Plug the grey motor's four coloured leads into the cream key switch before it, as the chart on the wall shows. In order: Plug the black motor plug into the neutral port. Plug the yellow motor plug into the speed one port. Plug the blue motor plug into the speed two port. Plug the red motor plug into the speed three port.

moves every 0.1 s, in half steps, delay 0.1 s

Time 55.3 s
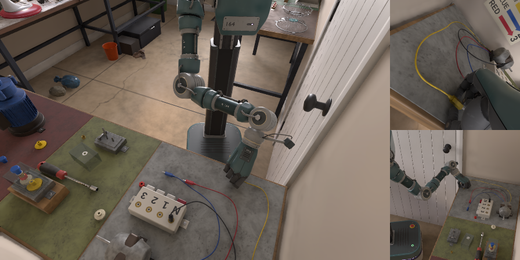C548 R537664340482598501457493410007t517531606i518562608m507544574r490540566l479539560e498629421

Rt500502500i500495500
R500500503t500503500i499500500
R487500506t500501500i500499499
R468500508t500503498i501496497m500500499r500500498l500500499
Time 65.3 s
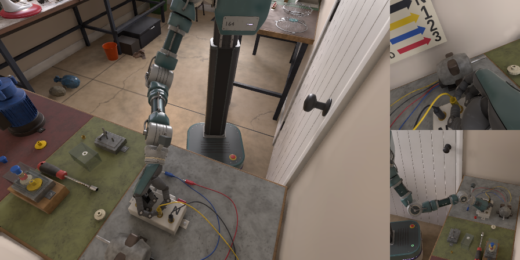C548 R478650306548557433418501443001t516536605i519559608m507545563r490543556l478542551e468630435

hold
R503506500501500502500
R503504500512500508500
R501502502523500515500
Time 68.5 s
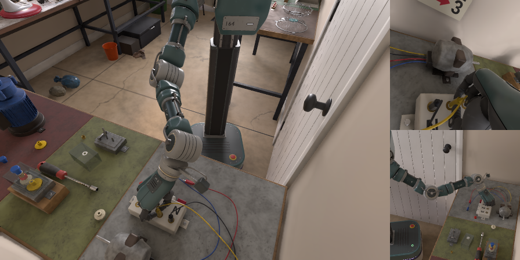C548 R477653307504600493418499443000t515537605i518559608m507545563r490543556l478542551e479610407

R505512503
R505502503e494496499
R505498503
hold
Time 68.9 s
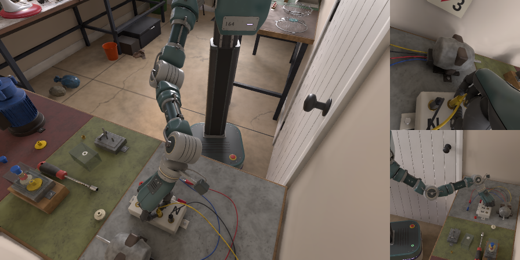C548 R477654307504600494418500443000t512537605i518559608m507545563r490543556l478542551e479610407

hold
Rt503511494i502488493
Rt500500499i500499500
Rt500499500i500501500
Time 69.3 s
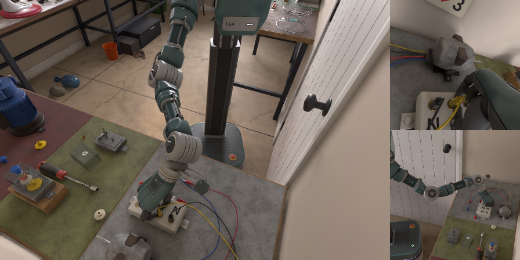C548 R477654307504600494418500443000t512537605i518559608m507545563r490543556l478542551e478610407

Rt500498500i500502500
Rt500497500i500503500
R504498502t500496501i500503500
Rt500496500i500503500
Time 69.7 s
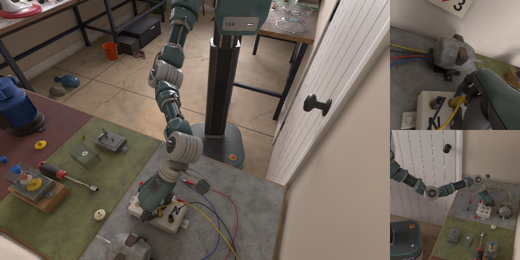C548 R478654307504600494418500443003t512536605i518561608m507545563r490543556l478542551e478610408

Rt500498500
Rt502498500m500499504r500499502l500499501
Rt504499501m500499506r500500504l501498505
R501490502t504499501m500500506r500499504l500499504
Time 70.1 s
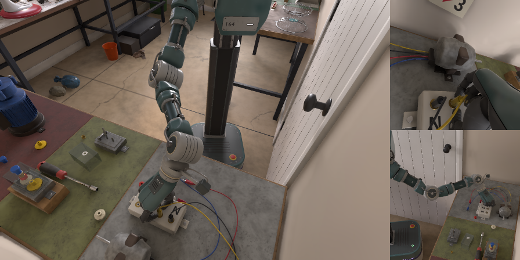C548 R478654307504600494418500443008t512532605i518564608m507545563r490543556l478541551e479610408

R501476502t504499501m499500506r500498506l500499503
R503466500m499499505r500498505l500500502
R503462500m500499504r500499504
R503470503m500500502l500500502
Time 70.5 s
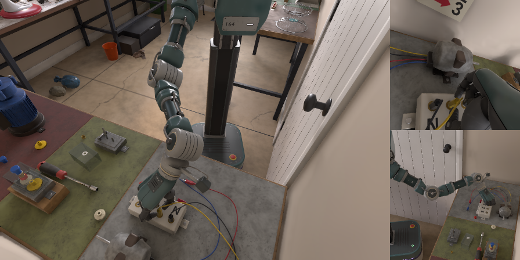C548 R478650307504600494418500443008t517531606i518564608m506544571r490540563l478540555e478609407

Rm500500502r500500502
R501496502m500500501l500500502
hold
hold
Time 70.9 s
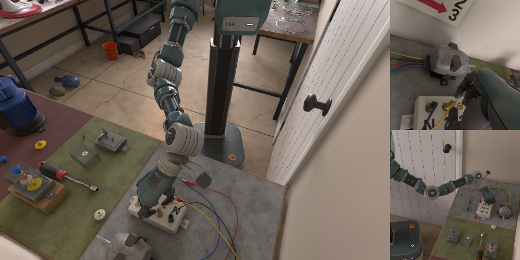C548 R478647307504600494418500443008t517531606i518564608m506544574r490540566l478540558e478608407

Rt500505500i500495500l501499501
R503498500l501499501
Ri500495500
R503500500i500496500
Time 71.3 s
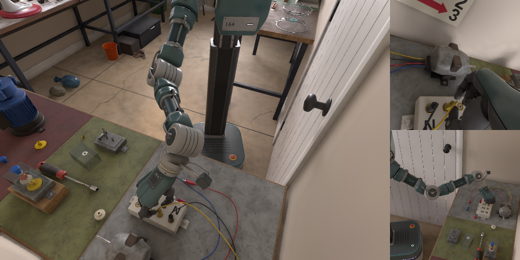C548 R478647307504600494418500443003t517534606i518561608m506544574r490540566l479539559e478608406

R503504503
R503508503t500501500
R501508504t500502500
R500508503t501500499i501497499
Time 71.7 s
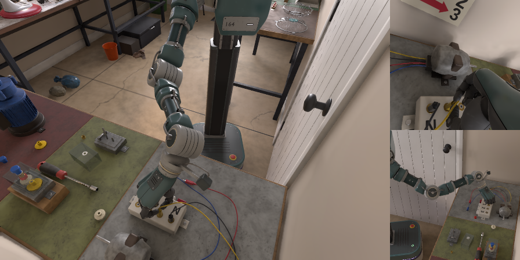C548 R478648307504600494418500443000t517536606i518557608m506544574r490540566l479539559e478608406

R498512504t501506496i502492496m500500498r500500498l500501498
R498516504t502511493i503487493m500500497r500500497
R499522506t502514492i503486492m500500497l501500497
R501528507i503486492m500500497r500500497l501500498
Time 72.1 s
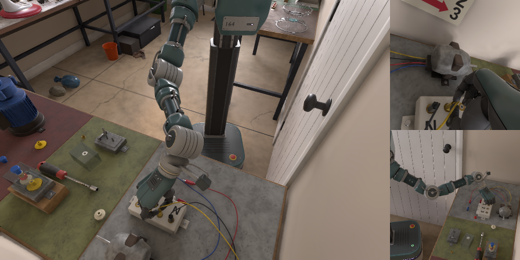C548 R478649307504600493418499443000t518536605i519555607m506544572r490540565l479540558e478608407

R501532507t502514493i503487493m500500497r500500497l501501498
Rm500500497r500500497l500500498
R501518504
R504500505i503486493m500500497r500500497l500500498
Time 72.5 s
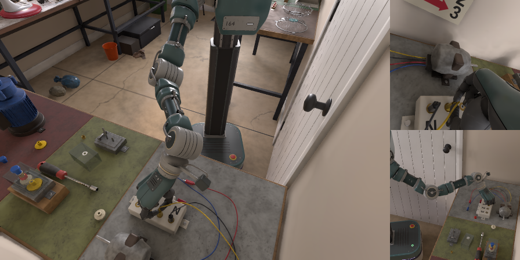C548 R477650307504600493418499443000t518536604i519555606m506544569r490540561l479540555e478609407

R505498503
R504498505t502513493i503487492m500500497r500501497l500501498
Rt501512494i502488493m500500497l500501498
Rt501511495i502489494
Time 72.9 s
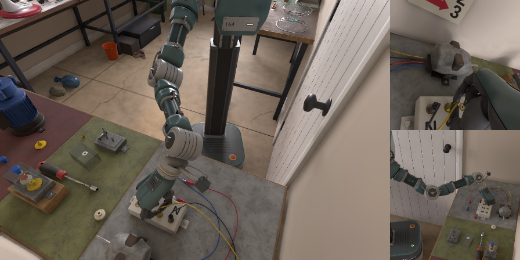C548 R477649307504600494418500443000t518537606i519555607m507544566r490540558l479540553e478609407

Rt501509496i502490495m500501498
R504498502t500504498i499495497m500500502r499500501l500500501
R503494503t499496500i497503499m500500506r500499506l501499505
R499490511t499490501i495511500r500499505l500499504
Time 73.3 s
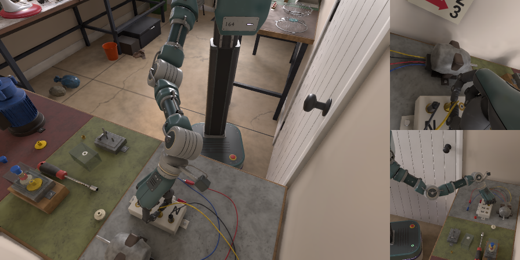C548 R477649307504600494418500443000t518537606i523554608m507544563r490541557l478541552e478609407

R491486520501498502500t500489502i498513500m500500506l500499506
R485482530508490509500i498510501m500500506r500500502l500499504
R486480537515482516500t500497500i499504500r500500502
R499480547519478521500i499500500r500500502
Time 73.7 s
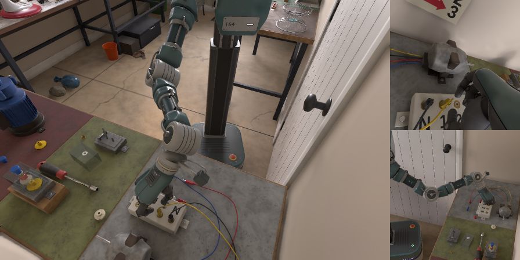C548 R476647310502600496419499441013t518527607i518567608m507544572r490540563l478539558e475610409

R511482555520478522500r500500502
R519490559523478522500
R522496556523478522500r500500502e483502511
R522506556522478521500
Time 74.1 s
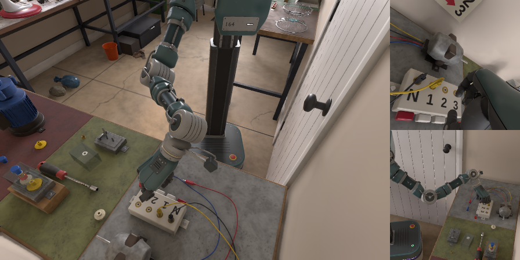C548 R476644321487599509430497429014t518526607i517567608m507544574r490540565l479539559e471611412

R520514556520478522500
R517522556522478521500
R514526553522478521500
R512528547522480521500
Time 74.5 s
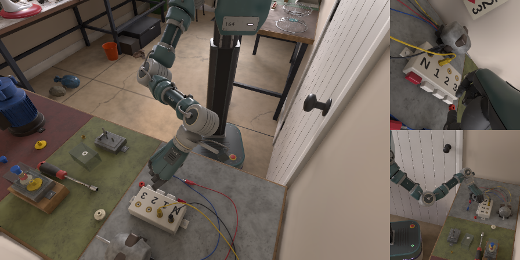C548 R479646332469593520442499418014t518526607i517567608m507544574r490540566l479539559e467613415

R511528542520480522500
R509524537520478522500
R507520531519478521500
R504510517513486513500
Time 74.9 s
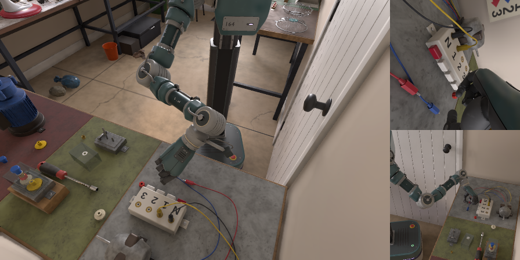C548 R481652341452583528455504411014t518526607i517567608m507544574r490540566l479539559e466615418

hold
R503498503
hold
R501502502498500501500
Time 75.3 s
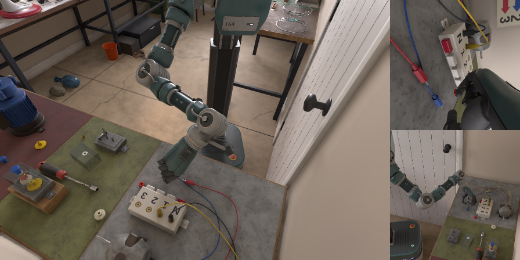C548 R481653343446579529461507408014t518526607i517567608m507544574r490540566l479539559e466616418

R500520500485500507500
R500538500473500511500
R501542504466500515500
R501536504466500515500
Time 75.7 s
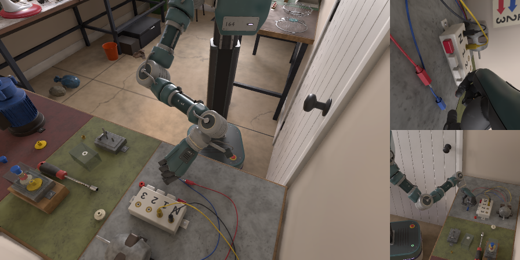C548 R480657343442579522460497408014t517526607i517567608m507544574r490540566l479539559e466618420

R503530503476498509500
R503524500
R503512500498500501500
hold
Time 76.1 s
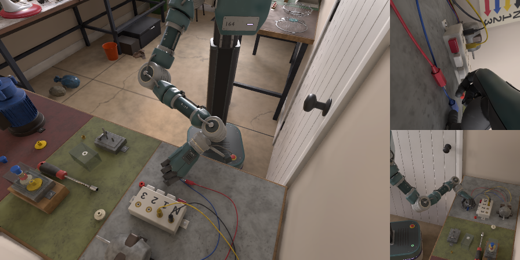C548 R480663343437577509462479410014t516527606i517567608m507544574r490540566l479539559e466621424

hold
Rt504499501
Rt504502501i500497500e496496498
R498508501497500503500t504504501i501495500
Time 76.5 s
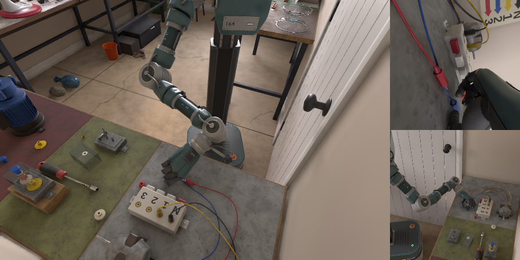C548 R480663343437577509461479410013t514527605i517567608m507544574r490540566l479539559e467621424

R498508501493500503500i501495500
R498510501491500505500i501495500
R497512503491500505500t504504501i500495500
R496512501493500503500i500495500
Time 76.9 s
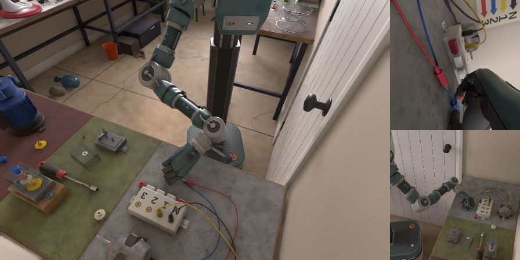C548 R481663343436576505462474411009t513529605i518561608m507544574r490540566l479539559e466621424

R496512501494500502500t505504501i501495500
R494512499i501495500
Rt505504501i500500499
Rt505504501i500501499
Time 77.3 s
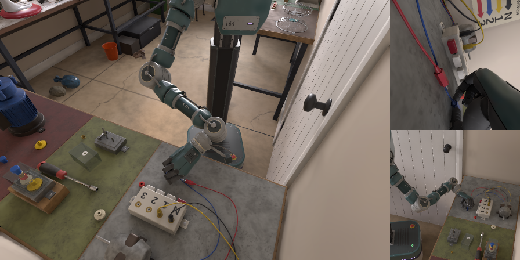C548 R481663343435576503463471412003t513532605i519556608m507544574r490540566l479539559e466622425

Rt505502499i500495497r500501499
Rt506508496i502487494m500500497r500500497l500500498
Rt507515492i504481489l501500497
Rt507516491i504480487m500500497r500500497
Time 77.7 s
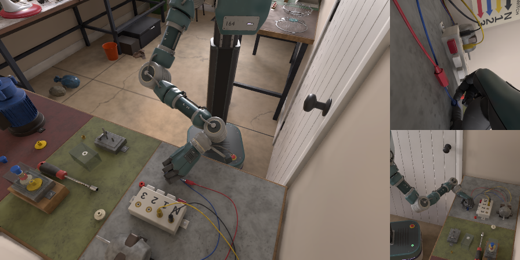C548 R480663342435576502463471412001t513534605i520557608m507544573r490540565l479539558e466622425

Rt506516492i503480487m500500497r500500497l501501497
Ri504480486m500500497r500500497
Rt507516491m500500497r500500497l500500498
Rm500500497r500500497l500500498
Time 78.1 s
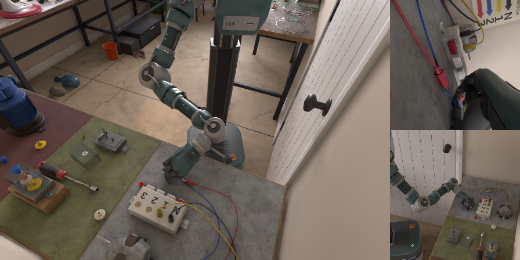C548 R480663342435576502463471412000t513535605i519557609m507544569r491540561l479540555e466622425

hold
Rt507518489i505478483m500500497r499501497l500501498
Rt507520488i505476481m500500497
Ri506476481
Rm500501498r500501499l500501499
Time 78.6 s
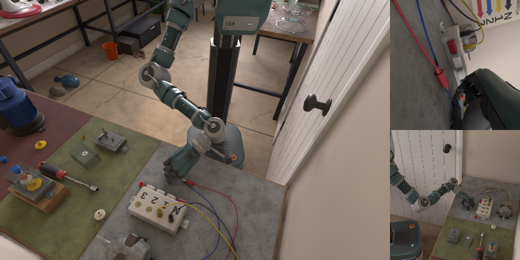C548 R480663342435576502463471412000t513535605i519557609m507544564r490541557l479541552e466622425

R498508504t507520487
R498500504501502502500r500502499l500501499
R497492503
R496488498
R495486494499500498500t507519488i505477481r500501499
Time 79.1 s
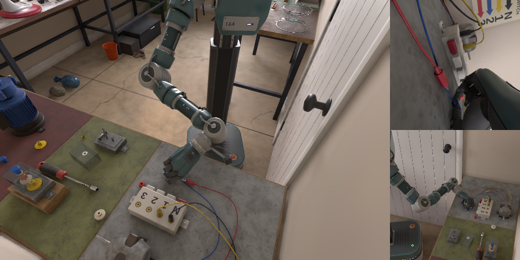C548 R480663342435576503462471412001t513535606i518557609m507545563r490542556l478542551e466622425

R497484493492502486500t506515491i504480485m500500499l500500499
R497480493484504474500t505510494i503484489m500501498r500501498l500501499
R496472495481506467500t505508496i502486491
R497466497480506465500m499500500r499500500
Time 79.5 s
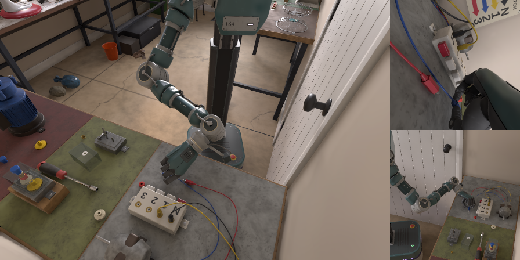C548 R479660340442581500458470414001t514535606i519556610m507545562r490543555l478542550e464621426

R499458496480506465500m500499501l500499501e470492517
R498456494480506465500
R497456487481506464500
R495462478481506464500
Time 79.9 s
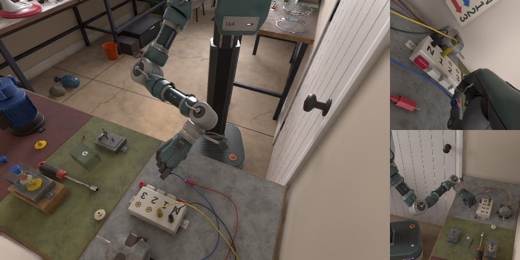C548 R479653339463592489447470421001t515534606i520556609m506545562r489543555l477542551e458620429

R492466471480506465500
R491472466480506465500
R488478463480506465500
R486482460480506465500
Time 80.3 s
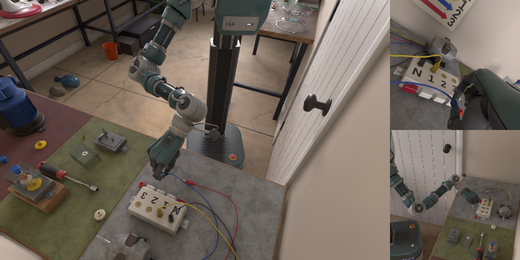C548 R478646332487596477437474427001t515534606i520556609m507545562r489543555l477542551e455620432

R485488459480506465500
R483494460480506465500t502509495i501487491l501500500e494500505
R481500461480506465500
R478504464480506465500t503512493i502485489
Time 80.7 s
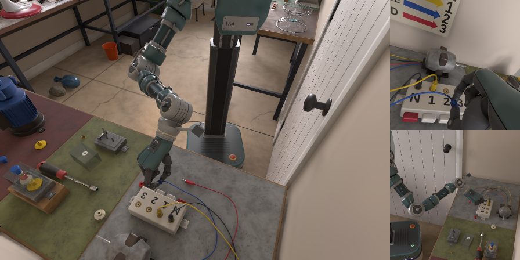C548 R476644323509593464428481433001t515534606i520556609m507545562r489543555l477542551e455620433

R482508468480506465500t503514492i502483487
R483508473480506465500t504516490i503481485
R487508477480506465500
R488508479480506465500t503511494i503485489
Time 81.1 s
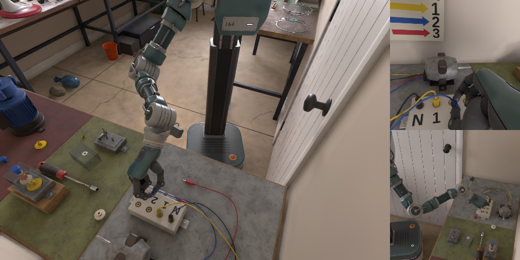C548 R472645316529582450422491438001t514534606i519556609m507545562r489543555l478542551e455622435

R491506482480506465500t503509495i502487491
R492504486479506468500
R495502494487504480500i502487491
R499500498495502491500
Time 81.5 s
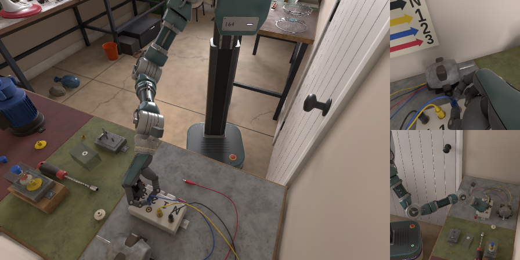C548 R470646311545565438418502442001t515534606i521556609m507545562r489543555l478542551e457625438

hold
hold
hold
R502500499500500503500
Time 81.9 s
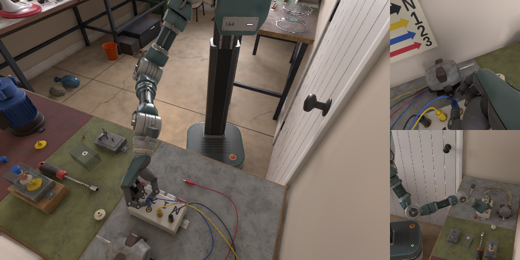C548 R470646310547562437418504443001t515534606i518556609m507545562r489543555l478542551e457625438

R500502497501500504500
R499504496
R499504498
R502506499501500502500
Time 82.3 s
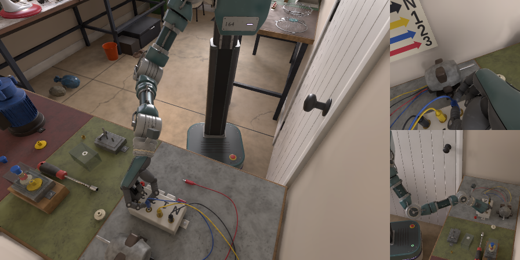C548 R469647310546563437418503443002t515534606i518556609m507545562r489543555l478542551e458625437

R502506499
R503506500
R503508503
R503510503
